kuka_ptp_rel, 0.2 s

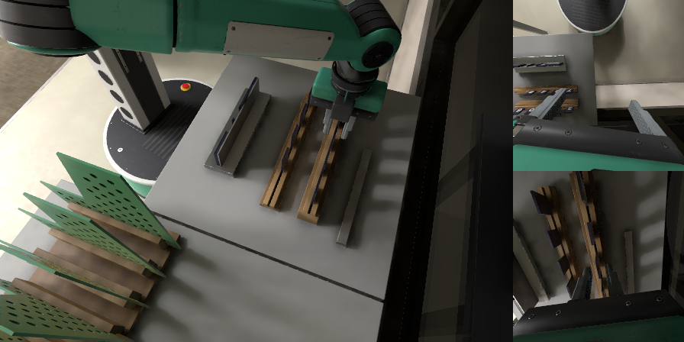R joints 106 14 -119 67 -66 73 -57, 719 -85 104, 0 1 -100, 98 21 0, 24. L joints 97 35 -64 110 -73 115 -99, 481 138 318, 0 0 -100, 0 100 0, 110. Torso joints 505. Camera 808 -467 593, -30 39 -87, 83 56 -3

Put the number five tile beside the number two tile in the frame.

R: PTP_REL {A1 -0.27, A2 0.10, A3 -0.09, A4 0.11, A5 -0.21, A6 -0.30, A7 0.03}
